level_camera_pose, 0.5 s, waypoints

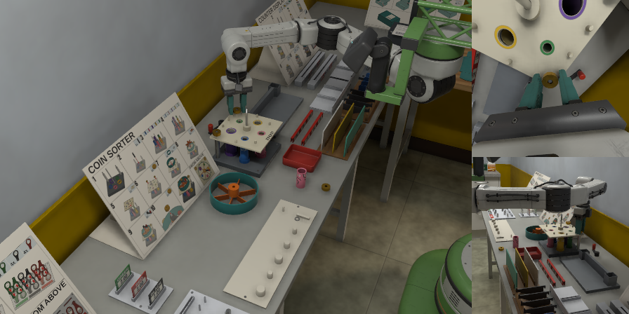R -7 972 1493, 0 100 0, -96 0 -26, 32. Base. Camera 1098, -1 62 78, 100 1 0
R498743623500600500404500474032 B500500500

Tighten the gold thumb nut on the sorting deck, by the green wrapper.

R498743623500600500424500435019
